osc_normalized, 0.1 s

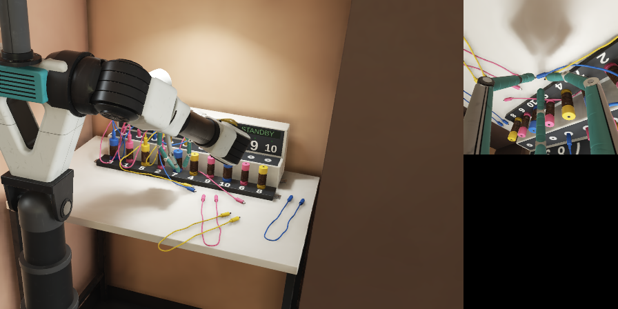R 538 -158 98, 6 -27 -96, 97 24 -1, 26, tips 0 -20 199, 17 10 199, -17 10 199. Base. Camera -886 -646 864, 88 19 -43, 25 -97 8

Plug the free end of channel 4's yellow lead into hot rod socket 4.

[-0.003, 0.002, -0.014, 0.000, 0.000, 0.000, 0.70, 0.000, 0.000, 0.000, 0.000, 0.000, 0.000, 0.000, 0.000, 0.000, 0.000, 0.000, 0.000]
